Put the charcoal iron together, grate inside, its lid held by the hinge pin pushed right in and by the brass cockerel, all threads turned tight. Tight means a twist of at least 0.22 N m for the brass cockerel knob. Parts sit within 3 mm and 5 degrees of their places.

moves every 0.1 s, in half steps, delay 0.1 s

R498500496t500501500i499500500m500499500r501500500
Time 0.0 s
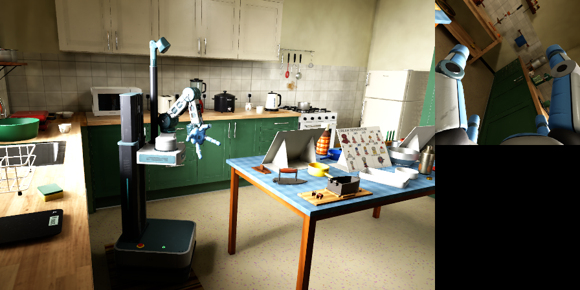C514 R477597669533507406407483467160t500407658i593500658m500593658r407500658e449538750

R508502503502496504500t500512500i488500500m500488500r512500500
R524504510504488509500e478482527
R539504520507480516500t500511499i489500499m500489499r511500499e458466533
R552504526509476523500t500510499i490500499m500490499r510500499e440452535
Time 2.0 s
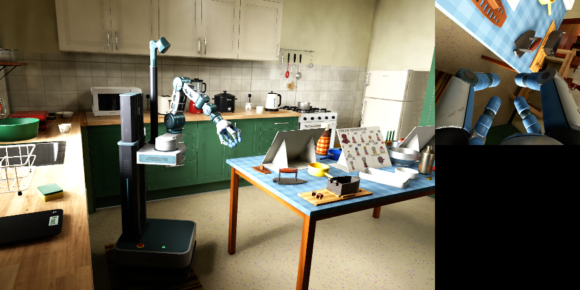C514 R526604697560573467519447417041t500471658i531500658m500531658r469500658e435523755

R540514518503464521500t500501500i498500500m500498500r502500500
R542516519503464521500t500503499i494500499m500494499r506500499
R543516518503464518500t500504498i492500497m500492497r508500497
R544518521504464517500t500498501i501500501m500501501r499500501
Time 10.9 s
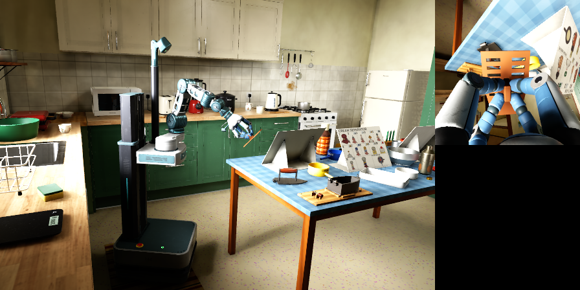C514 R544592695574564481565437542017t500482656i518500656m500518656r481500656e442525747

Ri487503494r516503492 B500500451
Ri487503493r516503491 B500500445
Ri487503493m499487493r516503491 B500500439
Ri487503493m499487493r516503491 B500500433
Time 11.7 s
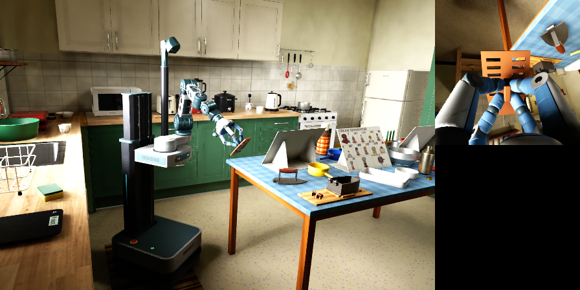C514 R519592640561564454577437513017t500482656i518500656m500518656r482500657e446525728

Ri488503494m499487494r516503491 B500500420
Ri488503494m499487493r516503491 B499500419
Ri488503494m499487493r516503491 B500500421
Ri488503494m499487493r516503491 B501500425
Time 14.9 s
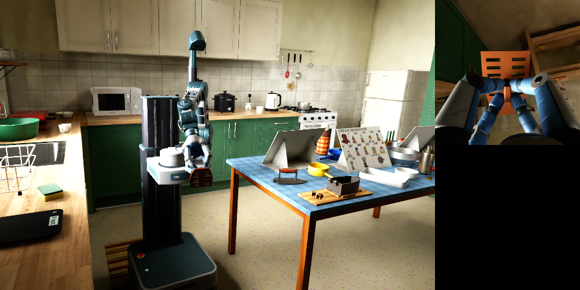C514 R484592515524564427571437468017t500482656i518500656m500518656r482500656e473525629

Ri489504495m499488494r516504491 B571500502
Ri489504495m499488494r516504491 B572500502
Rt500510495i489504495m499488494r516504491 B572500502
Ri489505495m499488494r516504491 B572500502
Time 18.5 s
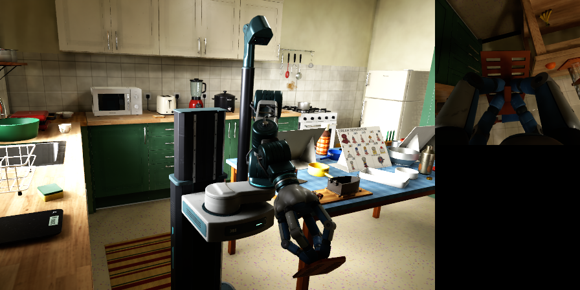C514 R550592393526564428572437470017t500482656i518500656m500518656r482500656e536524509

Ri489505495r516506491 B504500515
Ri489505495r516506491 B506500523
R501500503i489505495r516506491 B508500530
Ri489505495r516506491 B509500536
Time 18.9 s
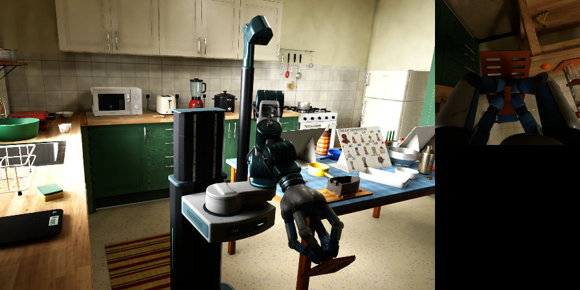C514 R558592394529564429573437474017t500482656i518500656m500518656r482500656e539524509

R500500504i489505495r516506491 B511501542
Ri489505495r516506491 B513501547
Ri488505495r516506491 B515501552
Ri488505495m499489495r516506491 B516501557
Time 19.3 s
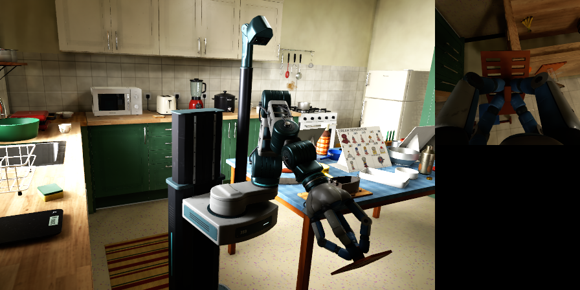C514 R579592400539564434576437484017t500482656i518500656m500518656r482500656e545524511

R500498504i488505495r516506491 B517501563
R500498504i488505494m499488494r516506491 B518501567
Ri488505494m499487493r516506491 B519502571
Ri488505494r516506491 B520502574
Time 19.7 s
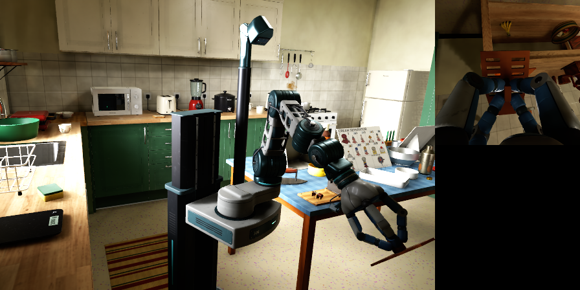C514 R609592413551564443578437499017t500482656i518500656m500518656r482500656e553524516

Ri488505494m499487494r516506491 B521502576
Ri488505494m499488494r516506491 B522502577
Ri488505494r516506491 B522502579
Ri488505494r516506491 B522502580
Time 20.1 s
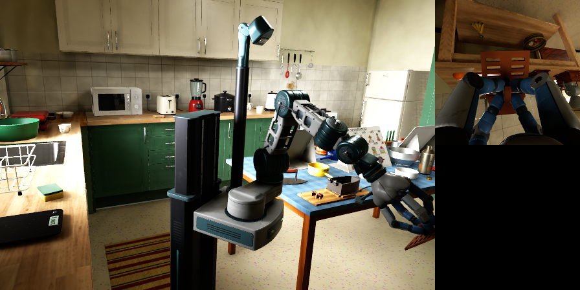C514 R640592436564564457576437518017t500482656i518500656m500518656r482500656e562524522

Ri488505494r516506491 B523502581
Ri488505494r516506491 B523502581
Ri488505494r516506491 B522502579
Ri488505494r516506491 B521502577
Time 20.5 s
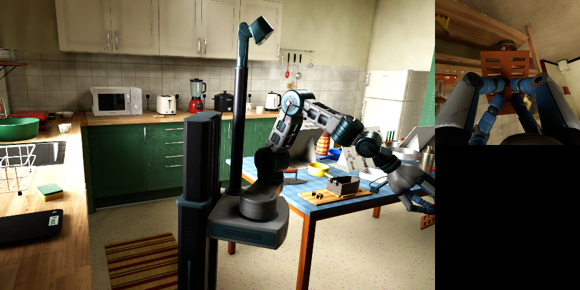C514 R666592468572564474569437537017t500482656i518500656m500518656r482500656e568524532

Ri488505494r516506491 B521502575
Ri488505494r516506491 B520502573
Ri488505494r516506491 B519502570
Ri488505494r516506491 B517502566
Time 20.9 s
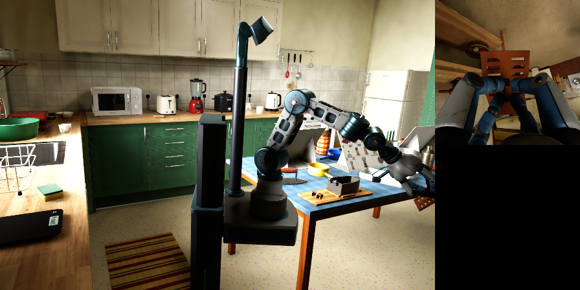C514 R680592503577564492558437552017t500482656i518500656m500518656r482500656e573525541

Ri488505494r516506491 B517502561
Ri488505494r516506491 B516502556
Ri488505494r516506491 B514502551
R498498499i488505494r516506491 B512502546
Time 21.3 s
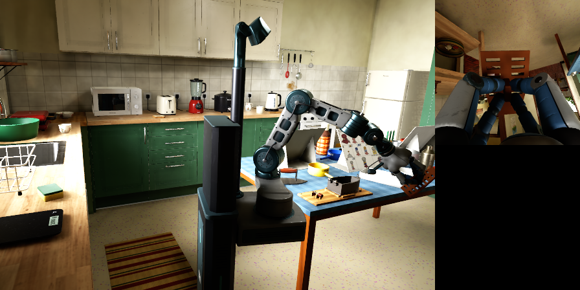C514 R688592532577564507547437562017t500482656i518500656m500518656r482500656e575525549

Ri488505494r516506491 B511502540
Ri488505494r516506491 B509502534
R499498497i488505494r516506491 B507502527
Ri488505494r516506491 B506502521
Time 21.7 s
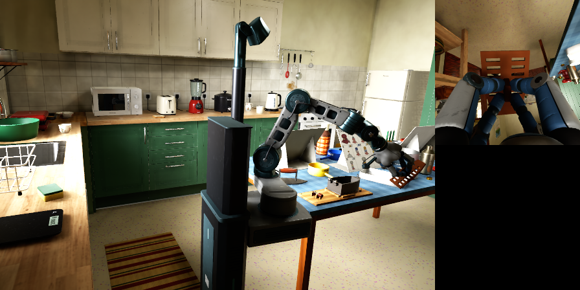C514 R690592551575564516540437567017t500482656i518500656m500518656r482500656e575525554

Ri488505494r516506491 B504501515
R501498498i488505494r516506491 B501501508
Ri488505494r516506491
Ri488505494r516506491
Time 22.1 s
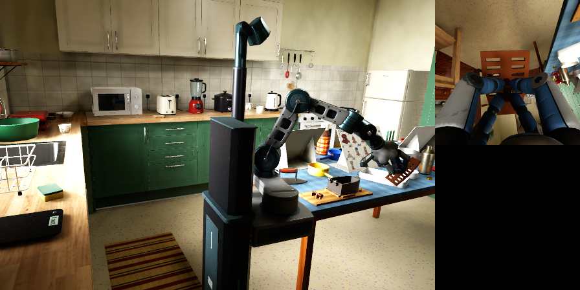C514 R690592556575564518538437568017t500482656i518500656m500518656r482500656e576525555

Ri488505494r516506491
Ri488505494r516506491
Ri488505494r516506491
Ri488505494r516506491
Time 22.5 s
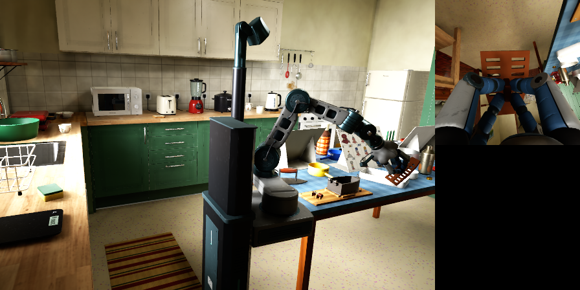C514 R690592556575564518537437568017t500482656i518500656m500518656r482500656e575525555

Ri488505494r516506491
Ri488505494r516506491
Ri488505494r516506491
Ri488506494r516506491
R498500503i488506494r516506491 B500500500
R492504524498494506500i488506494r516506491
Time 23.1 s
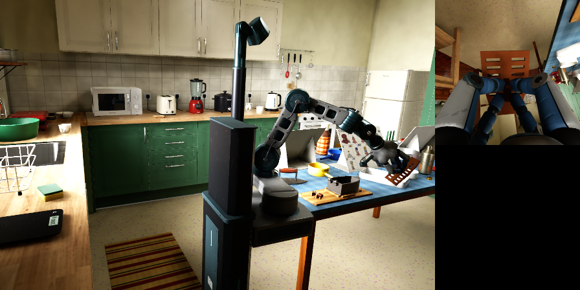C514 R690592557575564518537437568017t500482656i518500656m500518656r482500656e575525555

R486510545499490513500i488506494r516506491
R483514558498488518500i488506494r516506491
R482514562498486522500i488506494r516506491
R482514562496486526500i488506494r516506491
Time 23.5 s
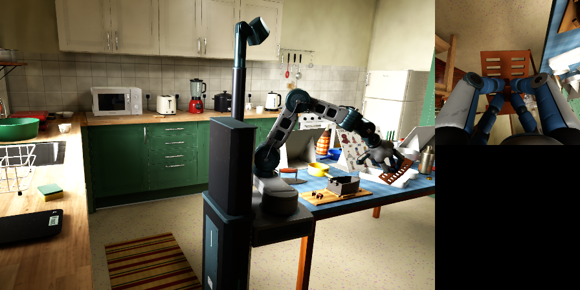C514 R686595567566572523538442572017t500482656i518500656m500518656r482500656e577525558

R484514559496488526500i488506494r516506491
R485514554494488525500i488506494r516506491
R486512553493488526500i488506494r516506491
R486512553493490526500i488506494r516506491
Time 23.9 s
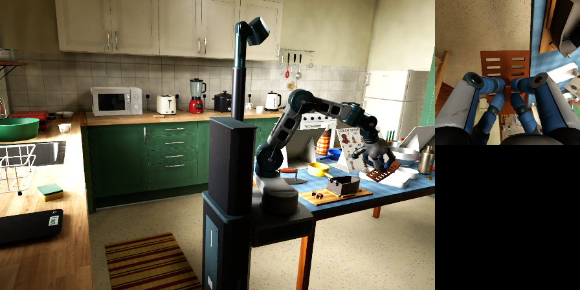C514 R682599579548584525542453578017t500482656i518500656m500518656r482500656e583526561

R486512553493490526500i488506493r516506491
R486512553491490525500i488506493r516506491
R486512553491490525500i488506494r516506491
R485512554491490525500i488506494r516506491
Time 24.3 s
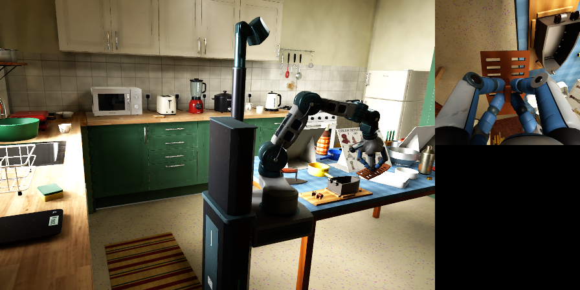C514 R679602591529593522544467584017t500482656i518500656m500518656r482500656e592529566

R485514554491490525500i488506494r516506491
R484516559490488524500i488506494r516506491
R484516563490488524500i488506494r516506491
R482518569489488521500i488506494r516506491
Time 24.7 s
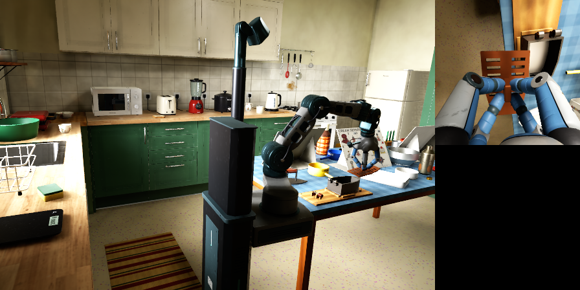C514 R675605603509598516542482589017t500482656i518500656m500518656r482500656e603534572

R481518568490488520500i488506494r516506491
R482516559494490513500i488506494r516506491
R488510542498494506500i488506494r516506491
R492504521i488506494r516506491
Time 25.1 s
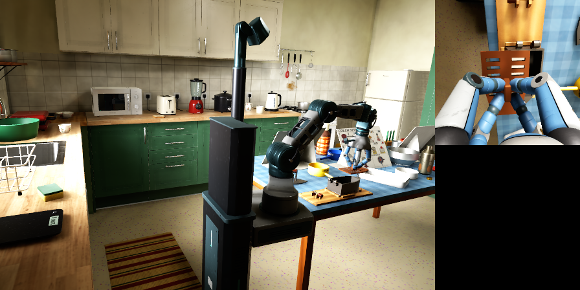C514 R670610617496600509536493593017t500482656i518500656m500518656r482500656e611538579

Ri488506494r516506491
Ri488506494r516506491
Ri488506494r516506491
Ri488506494r516506491
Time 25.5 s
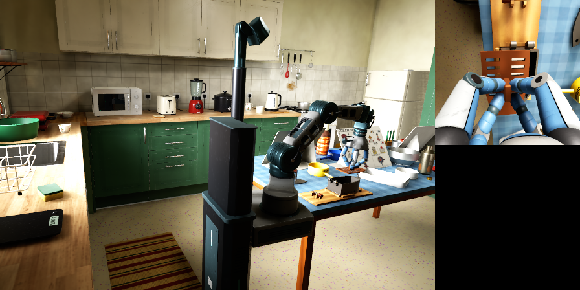C514 R670610618495599509536493593017t500482656i518500656m500518656r482500656e611538579

Ri488506494r516506491
R502498501i488505494r516506491
Ri488505494r516506491
Ri488505494r516506491
Ri488505494r516506491
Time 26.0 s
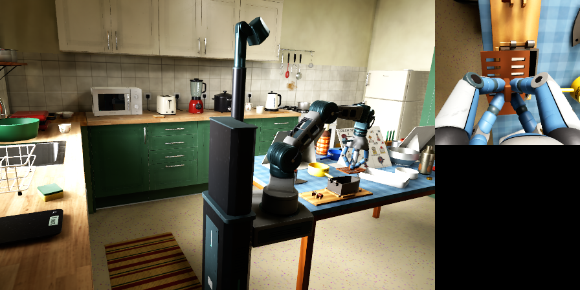C514 R670610619495599509536493593017t500482656i518500656m500518656r482500656e611538579

Ri488505494r516506491
Ri488505494r516506491
R498504511i488505494r516506491e502512508
R496516526i488505494r516506491
R493528541500498500500i488505494r516506491
R493534545i488505494r516506491
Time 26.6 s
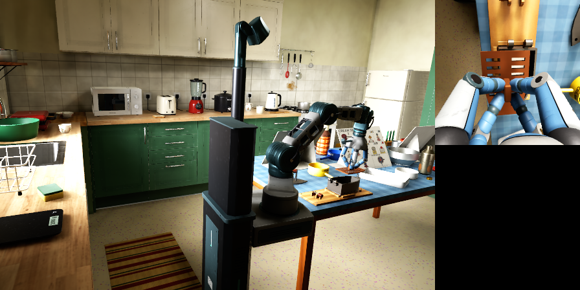C514 R669613622495599509536493593017t500482656i518500656m500518656r482500656e612542582

R495540537i488505494r516506491
R497548524i488505494r516506491
R497544512i488505494r516506491
R498534503i488505494r516506491
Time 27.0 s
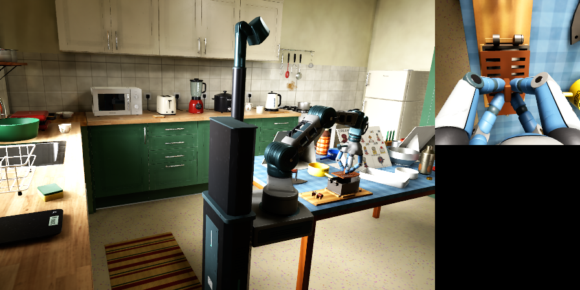C514 R668622629495599509535493593017t500482656i518500656m500518656r482500656e612546586

R498526499i488505494r516506491
R501520498i488505494r516506491
R501512498i488505494r516506491
Ri488505494r516506491
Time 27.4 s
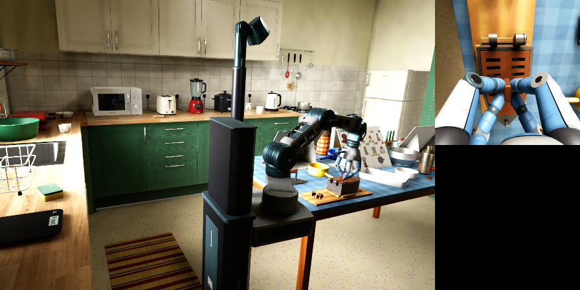C514 R668628630495599509535493593017t500482656i518500656m500518656r482500656e612548587

Ri488505494r516506491
Ri488505494r516506491
R500498500i488505494r516506491
R500506500i488505494r516506491
R500518500i488505494r516506491
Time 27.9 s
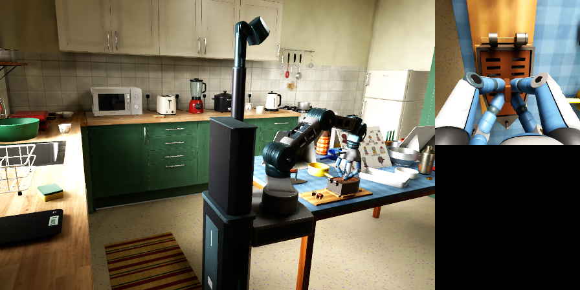C514 R669629630495599509535493593017t500482656i518500656m500518656r482500656e612548587

R500526500i488505494r516506491
R498528499i488505494r516506491
R498528499i488505494r516506491
R498526499i488505494r516506491
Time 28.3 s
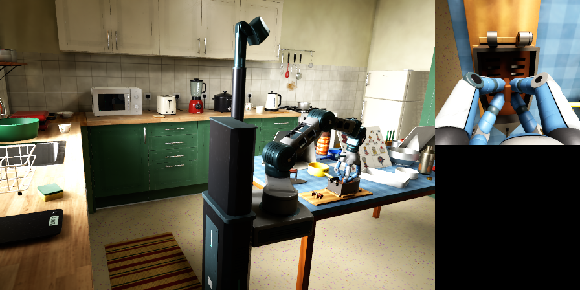C514 R668635630495599509535493593017t500482656i518500656m500518656r482500656e613550588

R500516500i488505494r515506491
Ri488505494r515506491
Ri488505494r515506491
R501498498i488505494r515506492
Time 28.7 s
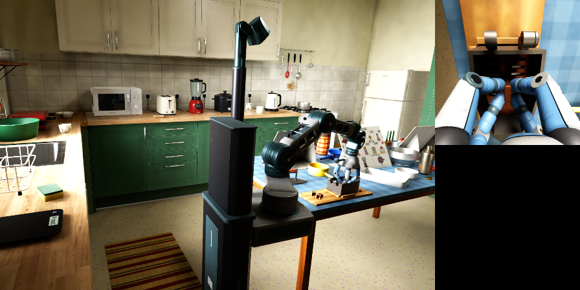C514 R668638630495599509535493593017t500482656i518500656m500518656r482500656e613551588

Rt500509495i488503494r515504492
R500500500497500498500t500504498i494502498m500494498r507503497
R500500500492500497500t500499500i501500500m500501500r499500500
R499498502490500496500t500498500i503500500m500503500r498500500
R499498502489500495500t500498500r498500500e484508518
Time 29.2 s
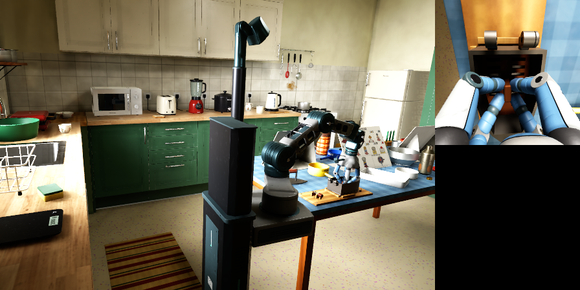C514 R668638630497600506535496594020t500480656i519500656m500519656r480500656e612551590

R499498502492500495500
R499498502495500497500
Rr500500499
hold
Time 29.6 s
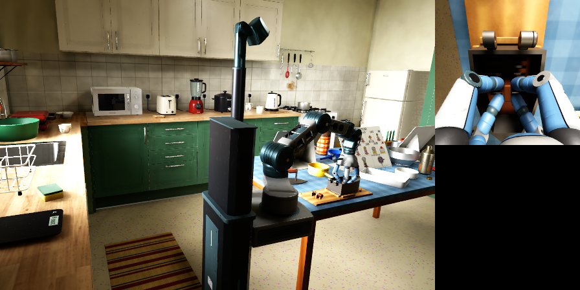C514 R668638630499600501535499594024t500478656i521500656m500521656r478500657e610552592

hold
R500494500
R500484500
R500468500
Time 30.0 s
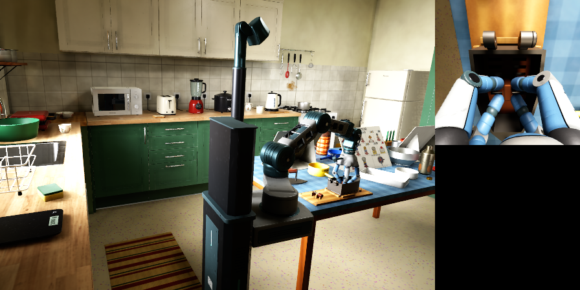C514 R668636630499600501535500594024t500478656i521500656m500521656r478500656e610552592

R500454500t500499500i501500500m500501500r499500500
R497446501503500499500t500486501i514500501m500515501r486500501
R493440503504502498500t500482501i518500501m500518501r482500501
R473442509512506496500i516500501m500516501r484500501
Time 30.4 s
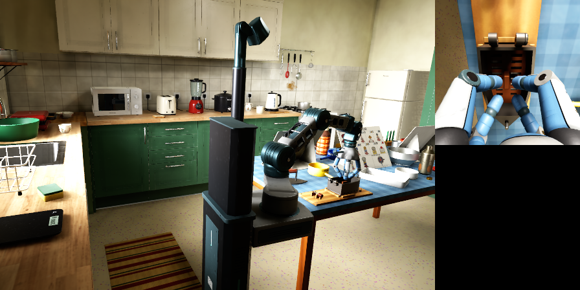C514 R668625630501600502535498594045t500467657i531500657m500531657r469500657e607547591

R444450521520510494500r491500501
R426466527526512493500t500497500m500504500
R422484529529512495500i502500500e419460468
R426496527531514496500e425470469
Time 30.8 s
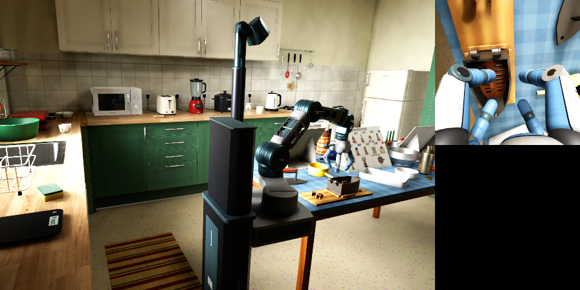C514 R654618636507598520542479588061t500460657i540500657m500540657r460500657e592537584

R430498525532514499500e432476469
R435498525532512501500e444474469
R437500524531512503500e449480472
R440500524532512506500
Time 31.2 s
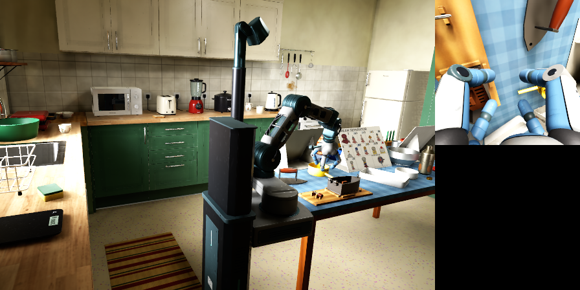C514 R640617642510590542551459576062t500460657i540500657m500540657r460500657e579532578

R438498523532510506500
R439500521532510509500
R437500524531508510500
R435500525530506512500
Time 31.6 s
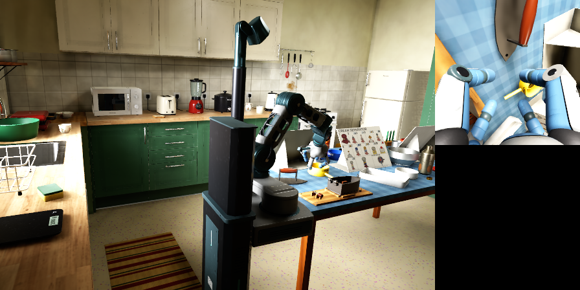C514 R626617648509579561559446560062t500459657i540500657m500540657r460500657e571529573

R434500527531504515500
R431500527530502516500
R424500530529498518500
R430498529524496515500
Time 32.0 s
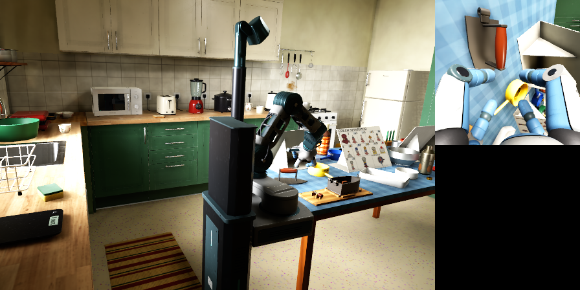C514 R610616654502564577567442547062t500459657i540500657m500540657r460500657e569530572

R445500524516496512500
R465500514509496508500
R485500505
R497500501
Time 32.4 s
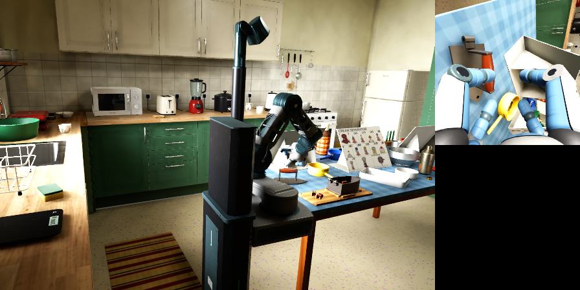C514 R602616658497557582569442543062t500459657i540500657m500540657r460500657e570531572

hold
hold
hold
R499522502
R500548504
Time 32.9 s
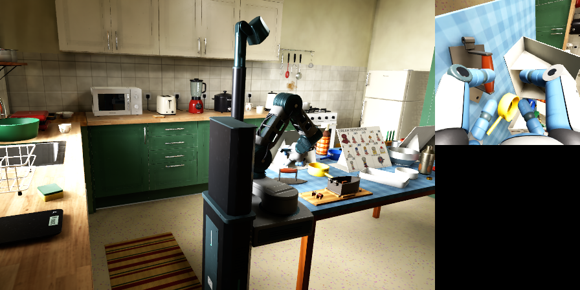C514 R602618658497557582569442543062t500459657i540500657m500540657r460500657e571531573

R501566510
R499570516
R498558522e528542527
R497542527e515532526
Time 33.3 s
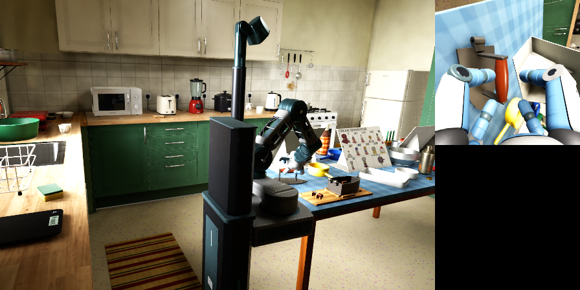C514 R602632662496557582569442544062t500459657i540500657m500540657r460500657e578539579

R497530527e509528523
R501524524e508520521
R500512514
hold
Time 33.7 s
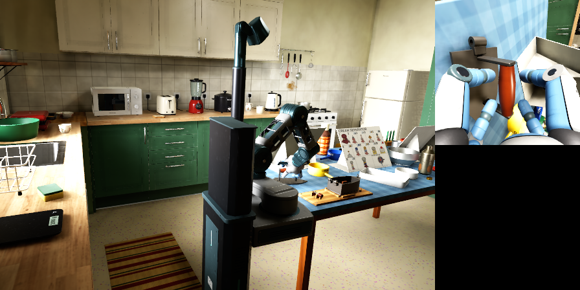C514 R601637667496557582569442544062t500459657i540500657m500540657r460500657e580544583

R500498500
hold
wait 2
Rt500504500i496500500m500495500r505500500
hold
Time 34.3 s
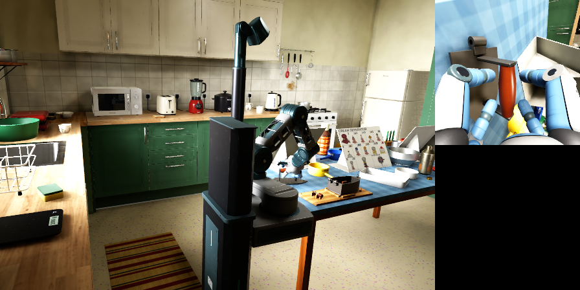C514 R601637667496557582569442544060t500460657i540500657m500540657r461500657e580544583

Rt500504500i496500500r505500500
Rt500504500i496500500m500495500r505500500
Rt500504500i496500500m500495500r505500500
Rt500504500i496500500m500495500r505500500
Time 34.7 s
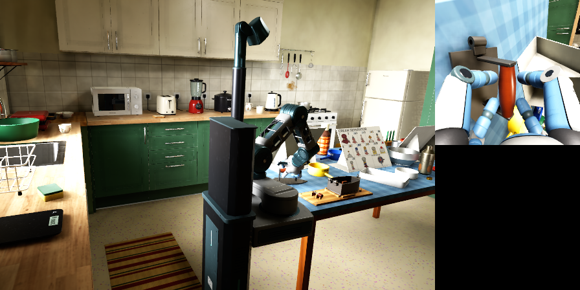C514 R601637667496557582569442544048t500466657i535500657m500533657r467500657e580543583

Rt500504500i496500500m500495500r505500500
Rt500504500i496500500m500495500r501500500
Rt500499500i496500500m500501500
Rt500502499i496500499m500495498r506500498
Rt500510497i487500495m500485494r517500494
Rt500517493i478500489m500475488r526500488
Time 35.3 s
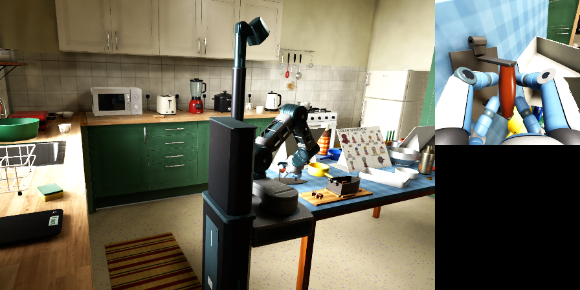C514 R601637667496557582569442544041t500469657i530500657m500529657r470500658e580544583

R501486498t500518492i474500487m500473486r528500486
R502460497i475500488m500473487
R515432491498496499500t500516493i476500489m500474488
R535414477497492498500
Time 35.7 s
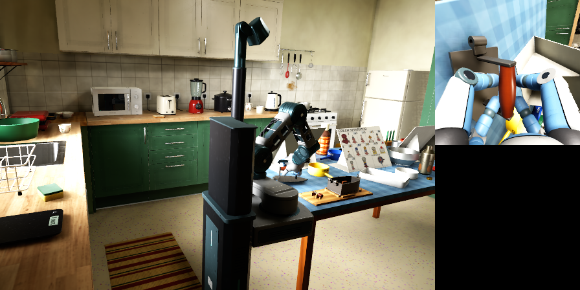C514 R602630666496558581569443545038t500471656i529500656m500528657r471500657e577539581

R562418466495488497500
R581438454492486497500
R591458449491484499500
R595466447493482500500
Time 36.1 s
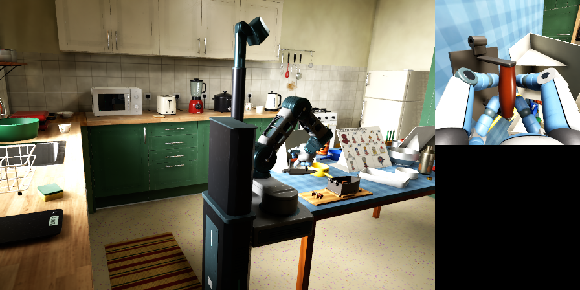C514 R618617657489563577563445555038t500471656i529500656m500528657r471500657e584535575

R596468445496480500500e586524483
R596468445500478500500
R595470444502478501500
R596472445505478503500
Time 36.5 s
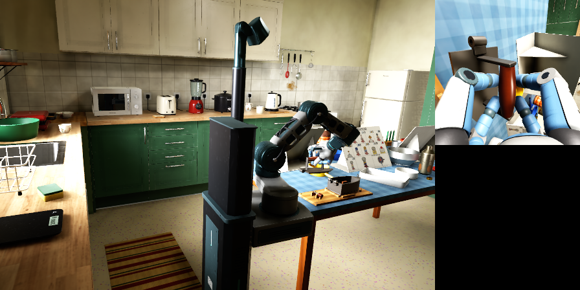C514 R638611646476564573554446565038t500471656i528500656m500528657r471500657e604540571

R595472444507482504500e627528467
R595472444510486504500e622518456
R593474443511490502500e616516448
R590478443511496502500e605508439
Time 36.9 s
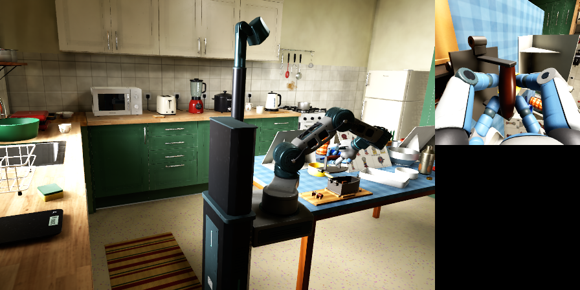C514 R658606634466560573547444568038t500471656i528500656m500528657r471500657e630545563

R569494454e580500444
R539518472504500500500e548504464
R514526490e523510486
Re507504497
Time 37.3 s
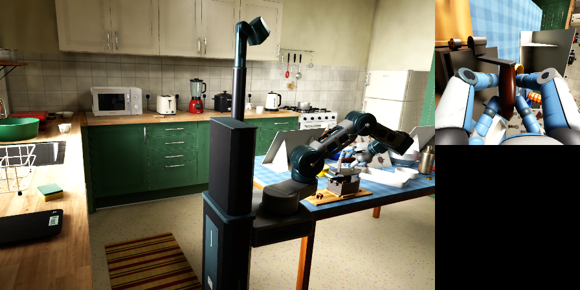C514 R668608628465557574547442567038t500471656i528500656m500528657r471500657e642546555

R501500498i477500489m499475487
Rm499475487
Rm499475487
R500500500m499475487
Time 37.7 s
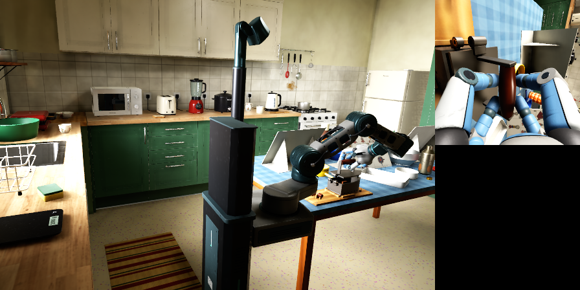C514 R668609628466557574547442566038t500471656i528500656m500528657r471500657e642546555

R499506502498502499500m499475487
R498512503m498475487e496490500
R498514503499502497500m498475487e498490499
R501514498m498475487
